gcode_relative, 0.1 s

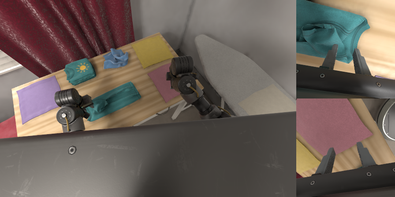R 472 -173 988, 21 0 -98, -98 4 -21, 50. L 395 316 904, 13 1 -99, -37 93 -4, 35. Base. Camera 109 -5 1617, 40 -4 -91, -9 -100 0

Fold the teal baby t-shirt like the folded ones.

T1 G91 G1 X0.5 Y0.5 Z-0.2 A0.0 B0.0 C0.3 S50.2
T2 G91 G1 X-4.7 Y5.1 Z-0.1 A-0.1 B0.2 C0.8 S35.3
M100 (base) 0.0 0.0 -0.7
